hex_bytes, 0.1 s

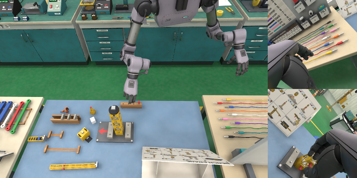R -47 822 571, -20 98 -3, -1 -3 -100, 26, tips 15 26 124, 22 67 125, 5 67 126, -11 40 66, -27 38 59. L 659 833 816, 0 100 0, -24 0 97, 96, tips 15 12 123, 26 -105 124, 5 -106 125, -16 -106 122, -40 -102 103. Base. Camera 1802, -3 79 62, 100 4 0

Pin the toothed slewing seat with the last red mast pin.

8737448DB8117C280BBA6800800800800800800800800800800800800800800800800800800800800800000800800800800800800800800800800800800800800800800800800
